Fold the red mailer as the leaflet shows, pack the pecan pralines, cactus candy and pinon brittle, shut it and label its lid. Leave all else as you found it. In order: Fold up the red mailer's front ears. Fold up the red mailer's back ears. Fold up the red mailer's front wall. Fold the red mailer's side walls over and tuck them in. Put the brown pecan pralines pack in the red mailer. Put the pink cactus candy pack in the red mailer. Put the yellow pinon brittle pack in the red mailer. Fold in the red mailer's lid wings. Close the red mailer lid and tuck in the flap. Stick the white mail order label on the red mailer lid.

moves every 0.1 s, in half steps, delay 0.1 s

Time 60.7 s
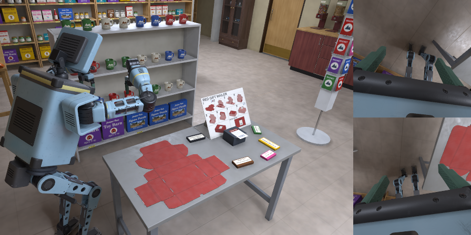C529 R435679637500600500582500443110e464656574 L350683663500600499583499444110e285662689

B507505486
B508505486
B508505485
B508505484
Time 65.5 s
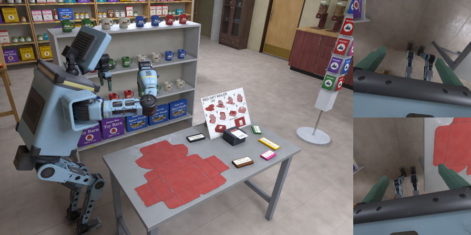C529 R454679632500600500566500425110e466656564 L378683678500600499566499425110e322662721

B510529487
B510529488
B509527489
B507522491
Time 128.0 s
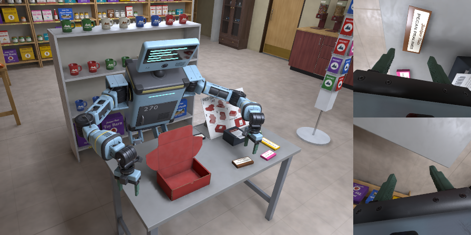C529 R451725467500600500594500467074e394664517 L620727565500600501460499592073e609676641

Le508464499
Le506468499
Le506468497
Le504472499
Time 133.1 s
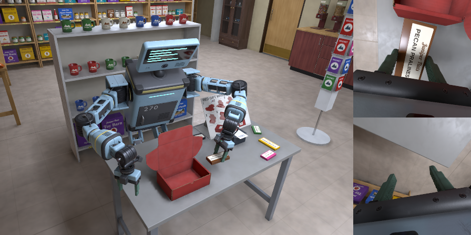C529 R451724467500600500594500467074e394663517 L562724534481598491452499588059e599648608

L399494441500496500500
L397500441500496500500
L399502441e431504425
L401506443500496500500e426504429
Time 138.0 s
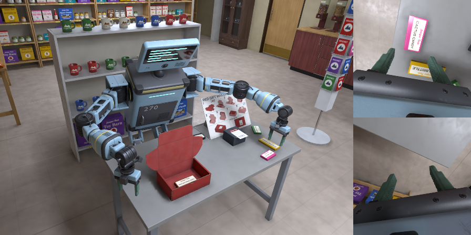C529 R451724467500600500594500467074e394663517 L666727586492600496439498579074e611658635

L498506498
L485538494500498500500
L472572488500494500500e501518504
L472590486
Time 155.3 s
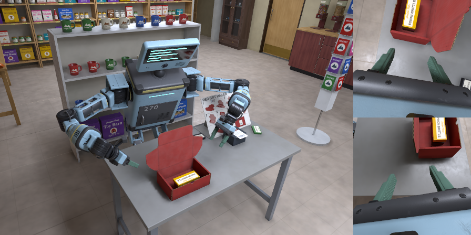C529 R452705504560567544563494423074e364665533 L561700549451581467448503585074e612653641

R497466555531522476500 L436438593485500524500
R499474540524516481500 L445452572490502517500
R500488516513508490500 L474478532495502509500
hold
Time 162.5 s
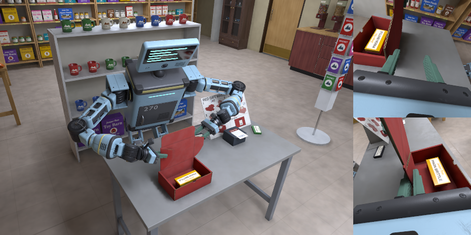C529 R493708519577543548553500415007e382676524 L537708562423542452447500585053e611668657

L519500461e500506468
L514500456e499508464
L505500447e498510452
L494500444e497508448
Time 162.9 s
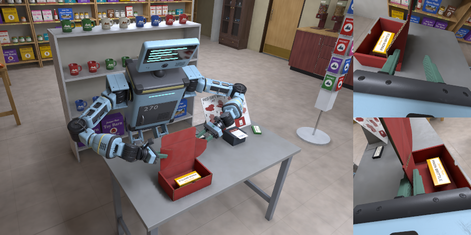C529 R493708519578543546551500414007e381676524 L540708554423542453447500585052e611669652

L485500448e494508444
L473500453e495502448
L466500460500500500495
L463498469
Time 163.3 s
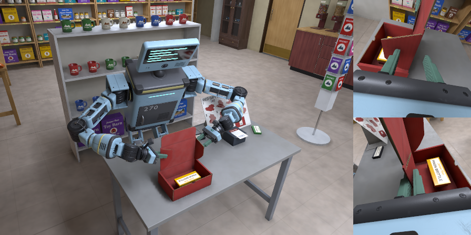C529 R493708519578543547552500414007e381676524 L535708542423543453447500585052e610670637

L461500477500500500484
L462500487
L467500496500500500487
L474500501
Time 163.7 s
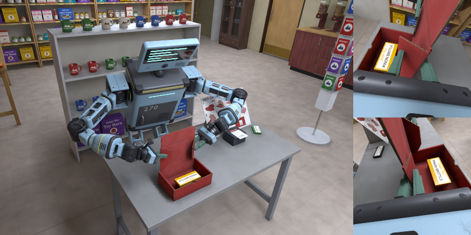C529 R493708519577543547552500415007e381676524 L527708539423543452447500585024e608670631

L478500503498500500490
L482500504500502500476
L488500504500502500500
L490500503
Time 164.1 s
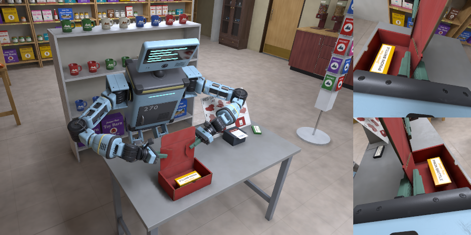C529 R493708519577543548552500415007e381676524 L525708539424543451446500584009e608669630

hold
hold
R505498493500500500523
R504496485498500502540
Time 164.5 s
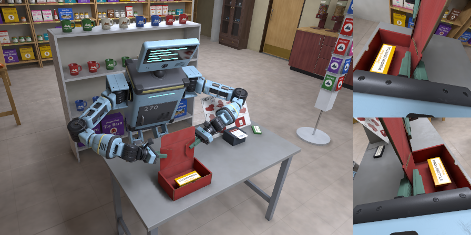C529 R493708519577543548553500415012e381676524 L524708539424542451446500584008e608669630

R494496471498500502540
R478500457500500500536e500492498
R457502449
R443496451498500502495 L498500502
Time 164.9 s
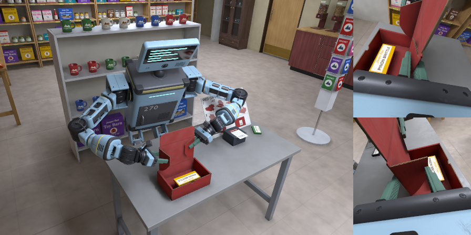C529 R488708510576543548553500415063e381675524 L524708540423542452447500585008e608669629

R432474463493500509500
R427452482488500518500
R435446515482500529500
R449448543477500537500e458434516
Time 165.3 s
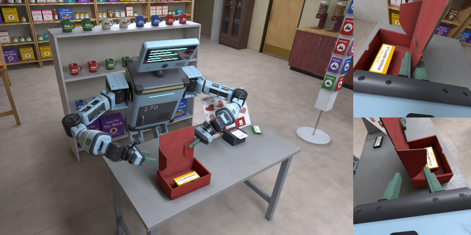C529 R473699507570557543553500415050e372667527 L524708540423542452447500585008e608670629

R464450559473500542500
R477454566471500542500
R507466566469502540500
R537478562465502539500
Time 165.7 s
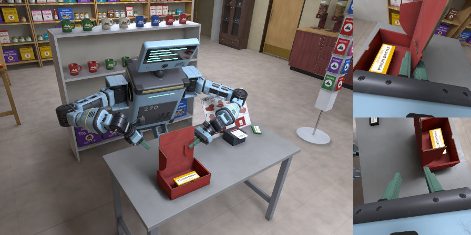C529 R468690519550581530552499415050e368657529 L524708540423542452447500585008e608670629

R554486559465502537500
R562488556464504533500e617438456
R571488549461506525500e627434467
R578488542458506518500e637432482
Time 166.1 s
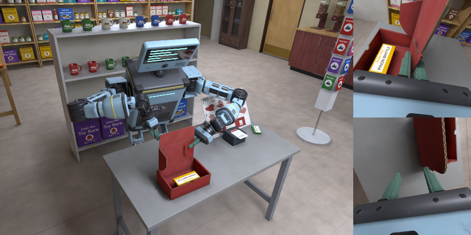C529 R483686533525597500552487416050e395641518 L524708540423542452447500585008e608669629

R584490537457508510500
R584490527456508504505
R564488497463504497500
R542492468474500489505
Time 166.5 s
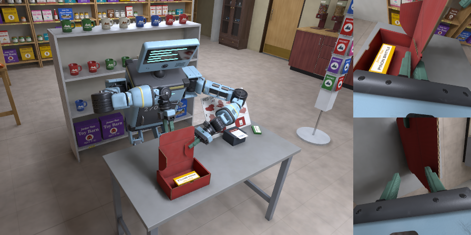C529 R499684538519594471549465420055e418632518 L524708540423542452447500585008e608670629

R528502454484500488500
R526512454491500491503
R527522458496500497500
R523530463502500502500
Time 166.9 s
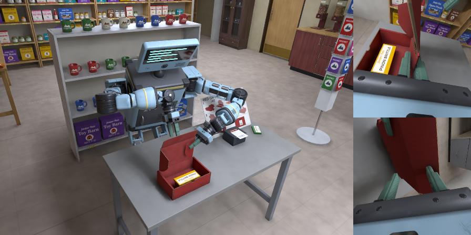C529 R505686529524589461547454425061e422632518 L524708539424543451446499584009e608669629

R516534470511500507500
R509536479520502511500
R504534487526502515500e510518497
R499534494528500516500
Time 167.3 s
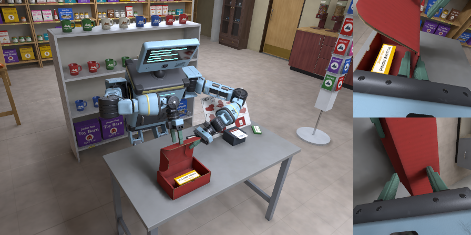C529 R508693524519594470550465421062e425637517 L524709539424543451446499584009e608669629

R496534501526500517500
R494530503522500515496
R498514498507500505500
R501500496493500495500 L498500500500504498516
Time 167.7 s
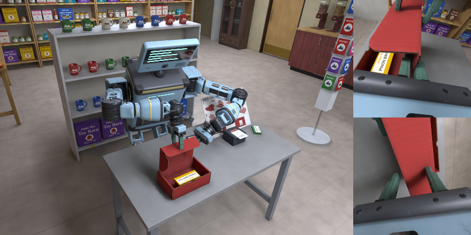C529 R508698524509599485552483416058e428640517 L524708540423542451446499584009e608669629

R499498496493500493500 L499500496
L501500492498502500532
L508500487
L516500484500500500530
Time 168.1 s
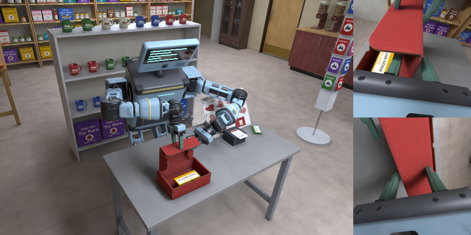C529 R509697523512597480551477417058e427640517 L525708538423542452447500585047e608671629

L520500483e497498494
L524500485500500500529
R498504500 L529500490
L536502497
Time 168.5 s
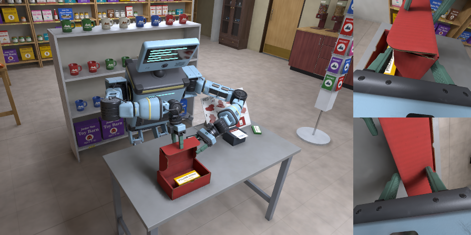C529 R509697523513597480551477417058e427640517 L530708535423542452447500585090e607671629

L546500512
L553502531502500498520
L554510553505500491500
L544518569508500485500e515472563
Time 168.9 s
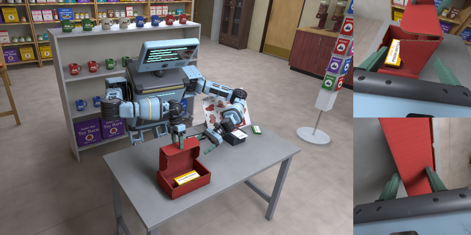C529 R509697523512597480551477417058e427640517 L541709542424545453447500585110e610671639

L502530576513500480500e513462549
L462538578515500478500e508464527
L442542576515500478500
R498504498500500500491 L439542571515500478500
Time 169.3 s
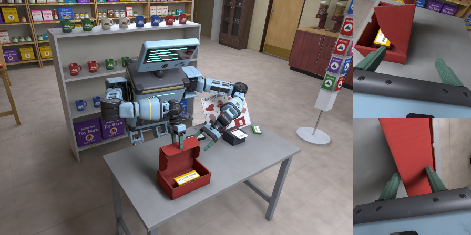C529 R509697523512597480551477417058e427640517 L538716557432559457447500585110e612665645

R503506492493500495500 L435546545514502482500
R508510485487500492500 L429550512508502487500
R511516478496500497500 L427554480505500493500
R515520474507500505500 L428554457
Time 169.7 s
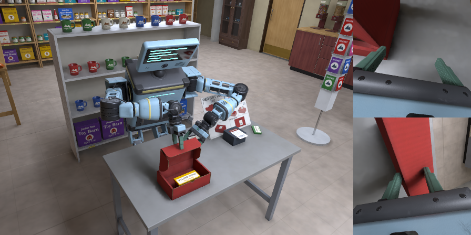C529 R510698521516595474550470419050e427641517 L521728563440571463448500585110e609666632

R516524472513500508500 L430548447
R515526476515500508500 L428540443e455544409
R506520487511500507500 L427530439
L429518441
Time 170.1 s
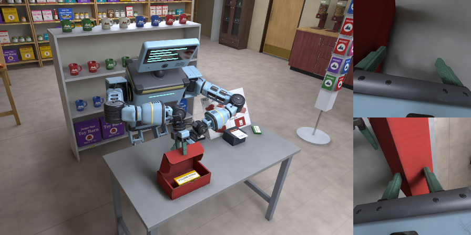C529 R513701516512598482552479417050e431643517 L507736553440571463448500585110e602674617

L456508461
L488502487
L502500498
L502500500
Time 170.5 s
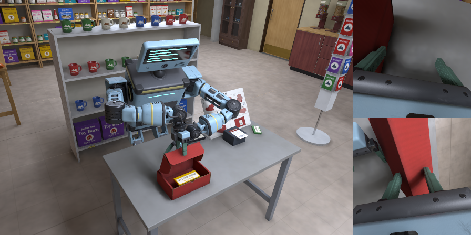C529 R513702516511598483552479417050e431644517 L499738546440571463447500585110e595679607

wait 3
L502500498
hold
hold
R506518487509500505503
R513530478515500508504
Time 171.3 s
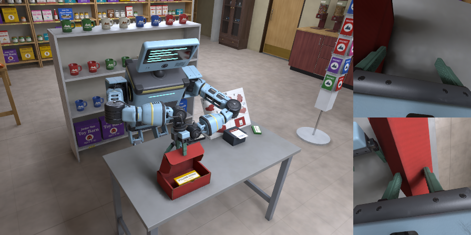C529 R514703515510598484552481417053e432645517 L499738546440571463447500585109e595679607

R515538476515500510500e527520504
R513540478515500510503e529522506 L502502500
R510538483513500508500e529522506
R508540485513500506500
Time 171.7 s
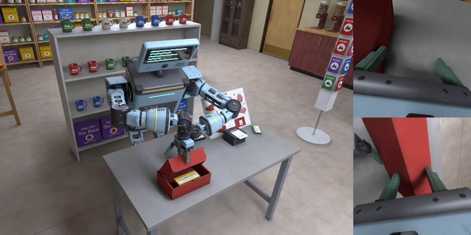C529 R517709510504600493553492415058e438648518 L499738546440571463447500585109e595679607

R506544487513500506500
R505540489511500507505
R503538494511500507500
R503536496511502507500
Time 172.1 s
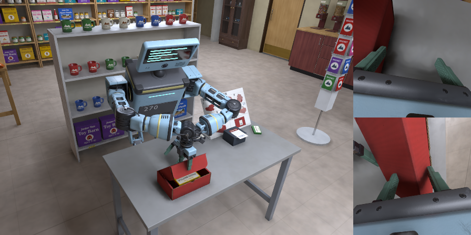C529 R518716507499600501553501415064e443653519 L499738546440571463447500585109e595679607

R502534498511502507500
R500530500511500507504
R500530500511500507500
R502526498511500507500
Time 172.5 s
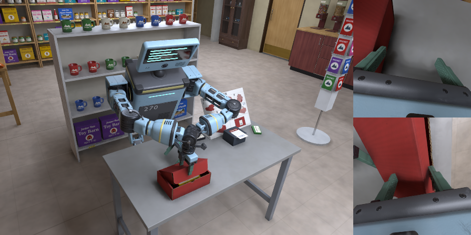C529 R519722506494599509552510415069e448657521 L499738546440571463447500585109e595679607

R502524500511500507500
R500524500506500503503
R500522500504500501500
R502516498
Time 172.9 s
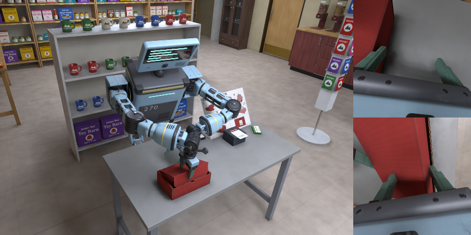C529 R520725505490598515552518416074e454661524 L499738546440571463447500585109e595679607

R501516496
R501514496498500498500
R502512498
R501512496500500498521
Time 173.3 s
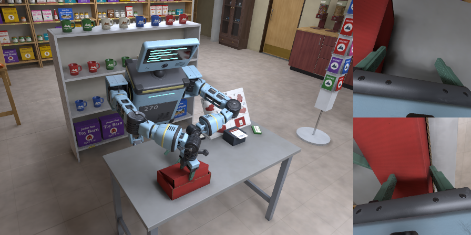C529 R520727505490598515552518416074e455662524 L499738546440571463447500585109e595679607

R507512489
R512512482498500498528
R513510480489500491500
R511508480480500487500
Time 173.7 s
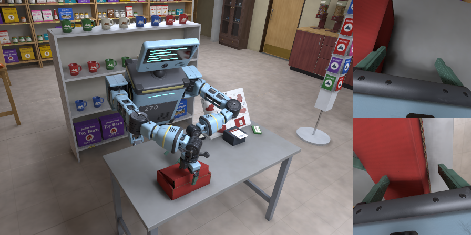C529 R522729502491599513552516416110e457663526 L499738546440571463447500585110e595679607

R506508485480500487500e467488480
R503512494485500490500
R501518496
R500518498
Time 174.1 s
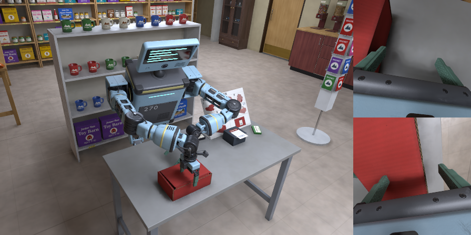C529 R523731500499600501553501415110e452662523 L499738546440571463447500585110e595679607

R500514498
L500500500
hold
hold
R501458504500502498460 L516488516
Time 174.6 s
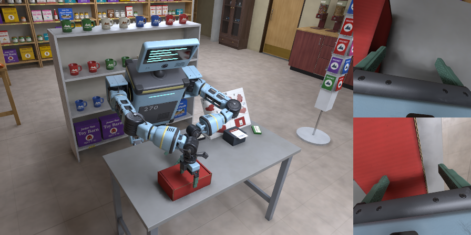C529 R523733500499600501553501415110e452663523 L499738546440571463447500585110e595679607

R501420510503508496460 L533474534
R504432514513524492460 L538466543
R506476515525540489460e483498494 L536468544500500500460
R508496511530546486467 L532466540500500500460
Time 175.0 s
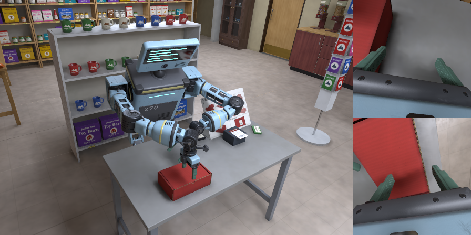C529 R524721501503600505545503411078e449658521 L505733552440571462447500585110e600675614

R508496511530546484500 L527462539502500500460
R506494511530546484500 L519466536507498491460
R508492511530548484500 L510468531514496484460e505460493
R508494511530548484500 L503472526517496479460e497456474
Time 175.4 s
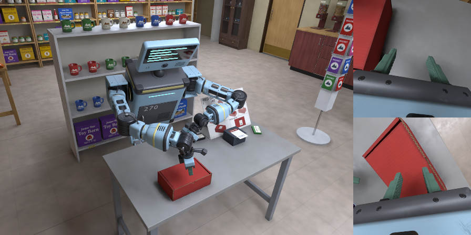C529 R526719504523594525508523403045e441663519 L511725561444574464446500584053e606666622

R508496511530546486500 L501472524519494477460e489454463
R509492509528546486500 L499468522519494477469e484452458
R509496509528546484500e451524493 L495468525519494475500
R509492509530546484500e451522495 L495466523519494475500
